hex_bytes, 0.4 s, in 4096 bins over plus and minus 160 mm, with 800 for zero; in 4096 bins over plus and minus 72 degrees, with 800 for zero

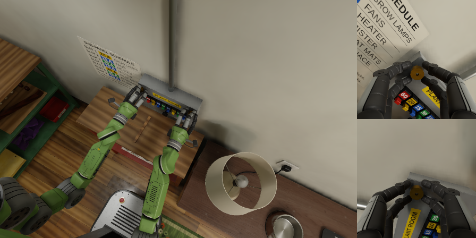R 91 808 365, 45 1 89, 26 96 -14, 19, tips 18 -18 147, 18 18 147, -18 17 147, -18 -18 147. L -141 810 481, 46 0 89, 57 -77 -29, 19, tips 18 18 146, 18 -18 147, -18 -17 146, -18 18 147. Base. Camera 1972, 4 92 39, 100 -4 0

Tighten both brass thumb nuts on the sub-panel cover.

80880080280B803862F2980184C8008007AB7FE8007B47FF80083D7F680080B8057FA80586AEBD7FF7CC80080083B7FF80083F8018007BC7FB800800800
